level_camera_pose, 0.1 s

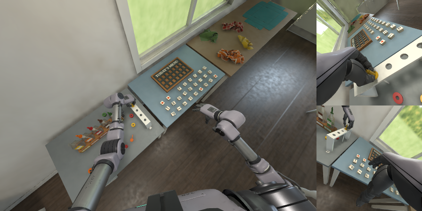R 285 698 197, 0 100 0, -60 0 80, 96, tips 15 -12 123, 26 105 124, 5 106 125, -16 106 122, -40 102 103. L -218 837 334, 0 100 0, -74 0 -67, 11, tips 15 -32 125, 21 -57 126, 5 -59 125, -11 -41 66, -27 -38 60. Base. Camera 1789, 0 93 36, 100 0 0
R571674299500600500440500580096t500500500i500500500m500500500r500500500l500500500 L446709333500600500426500433011t500500500i500500500m500500500r500500500l500500500 B500500500

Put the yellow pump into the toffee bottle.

L446710333500600500426500433003t500496500i499505500m500505500
